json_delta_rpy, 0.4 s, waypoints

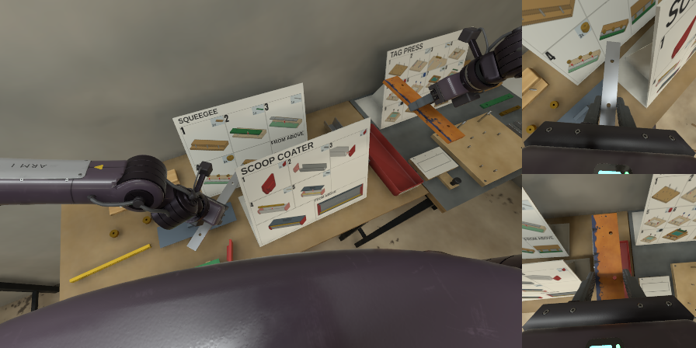R 519 -508 1158, 40 11 -91, 26 -97 0, 50. L 368 76 1003, 34 -24 -91, -57 -82 0, 27. Base. Head -8 60. Camera 121 -12 1585, 49 -7 -87, -14 -99 0

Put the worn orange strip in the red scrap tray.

{"right": {"position": {"x": 19.5, "y": -40.6, "z": -74.7}, "rotation": {"roll": -0.9, "pitch": -0.1, "yaw": -0.2}, "grip": 0.33}, "left": {"position": {"x": 0.3, "y": 0.1, "z": 0.0}, "grip": 0.14}, "base": {"forward": 0.0, "left": -0.1, "turn_left": 0.0}, "head": {"pan": -0.1, "tilt": 0.0}}
